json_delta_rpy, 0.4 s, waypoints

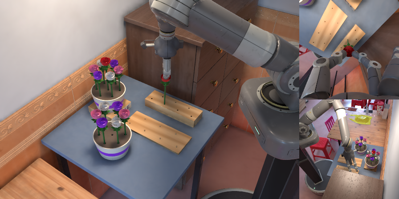R 338 -406 1004, -1 -4 -100, -12 -99 4, 14, tips 0 -20 176, 30 125 157, 0 18 178, -30 124 157. Base. Camera 574 713 1827, -11 -75 -65, -99 15 0

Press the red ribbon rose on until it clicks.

{"arm": {"position": {"x": 0.2, "y": 0.9, "z": -11.6}, "rotation": {"roll": 0.1, "pitch": 0.0, "yaw": 0.0}, "grip": 0.04, "thumb": {"thumb_x": 0.0, "thumb_y": -0.1, "thumb_z": 0.3}, "index": {"index_x": 0.0, "index_y": 0.2, "index_z": -0.2}, "middle": {"middle_x": 0.0, "middle_y": -1.0, "middle_z": -0.4}, "ring": {"ring_x": 0.0, "ring_y": 0.1, "ring_z": -0.1}}}
